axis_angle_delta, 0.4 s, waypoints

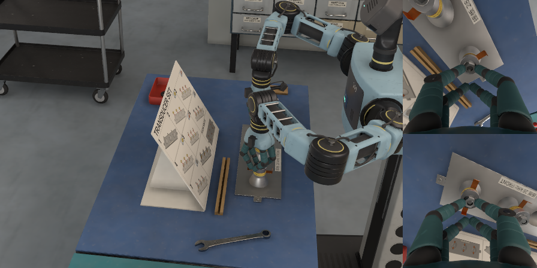R 388 -105 86, -1 0 -100, -28 96 0, 14, tips 19 -15 131, 19 15 131, -19 6 128, -19 -8 128. L 406 144 86, 0 -1 -100, -77 63 -1, 14, tips 18 15 131, 19 -15 131, -19 -7 129, -19 7 128. Base. Camera 565 1517 1164, 1 -82 -58, -100 -2 2

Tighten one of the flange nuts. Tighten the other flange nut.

right position: -0.3 0.5 0.0; rotation: 0.00 0.00 1.00 18.4; gripper: 2.6; thumb: 0.0 -0.6 0.0; index: 0.0 0.6 0.0; middle: 0.0 1.2 0.2; ring: 0.0 -0.9 0.2
left position: -0.5 0.3 0.0; rotation: 0.00 0.00 1.00 18.6; gripper: 2.6; thumb: 0.0 0.6 0.0; index: 0.0 -0.6 0.0; middle: 0.0 -1.1 0.1; ring: 0.0 1.1 0.1
base: 0.0 0.0 0.0
